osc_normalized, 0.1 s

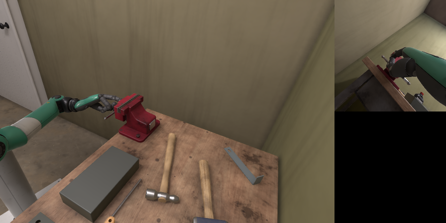R 127 433 917, 83 27 -49, 32 49 81, 0, tips 45 96 117, 40 136 150, 7 50 80. Camera 761 -14 1454, -48 68 -55, 78 62 8

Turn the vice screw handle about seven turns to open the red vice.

[-0.001, 0.013, -0.026, 0.000, 0.000, 0.000, 1.00, 0.000, 0.000, 0.000, 0.000, 0.000, 0.000, 0.000, 0.000, 0.000]
